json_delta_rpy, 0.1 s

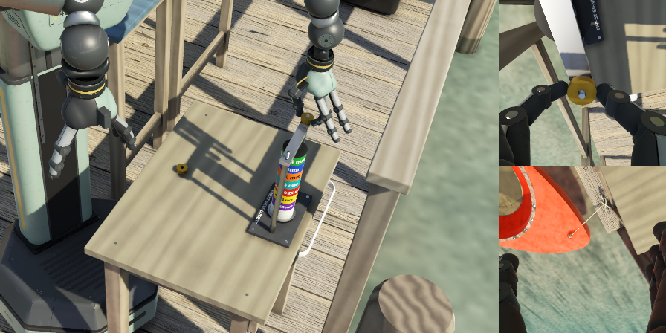R 497 -244 433, 0 0 -100, 0 100 0, 126, tips 0 -75 145, 23 74 147, 0 74 147, -23 74 147. L 556 308 283, 0 0 -100, -100 -8 0, 26, tips 0 22 146, 23 -100 132, 0 -22 148, -23 -99 132. Base. Camera 1297 -751 1334, -46 55 -70, 69 72 11

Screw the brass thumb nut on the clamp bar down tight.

{"left": {"rotation": {"roll": 0.0, "pitch": 0.0, "yaw": -9.1}, "grip": 0.07, "thumb": {"thumb_x": 0.0, "thumb_y": -8.1, "thumb_z": -2.9}, "index": {"index_x": 0.0, "index_y": 2.0, "index_z": 3.0}, "middle": {"middle_x": 0.0, "middle_y": 10.9, "middle_z": -7.1}, "ring": {"ring_x": 0.0, "ring_y": 2.3, "ring_z": 3.2}}}
